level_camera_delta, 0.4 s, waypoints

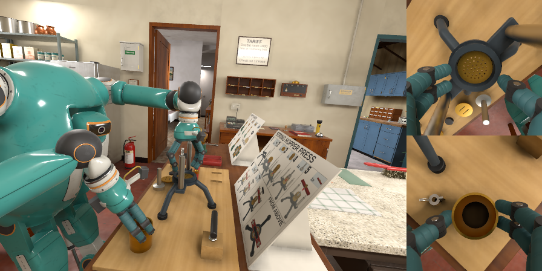R -130 325 410, 37 88 30, 63 0 -77, 49, tips 0 -33 145, 12 33 146, -12 33 146. L -41 243 604, 0 100 0, -82 0 -58, 56, tips 0 38 146, 12 -36 146, -12 -36 146. Base. Camera 395, 2 22 97, 100 -7 0

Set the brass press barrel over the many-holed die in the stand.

R498491500500500500485t500513497i500490498m500489498 L503492501500500500496t500496500i500504500m500503500 B500500500
